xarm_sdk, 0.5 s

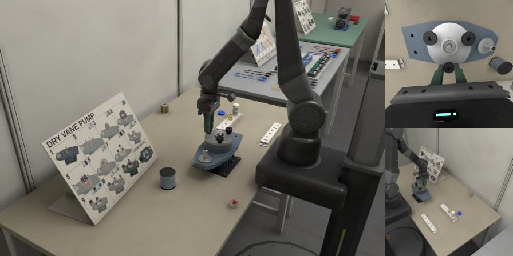R 394 49 149, -1 0 -100, -10 99 0, 26. Base. Camera -133 1116 799, 43 -76 -48, -87 -50 1
arm.set_servo_cartesian([394.3, 49.2, 149.4, -179.9, -0.4, -174.2])
arm.set_gripper_position(203)
base.move(0.0, 0.0, 0.0)

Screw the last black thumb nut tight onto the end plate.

arm.set_servo_cartesian([394.0, 49.3, 150.0, -179.9, -0.5, -224.4])
arm.set_gripper_position(117)
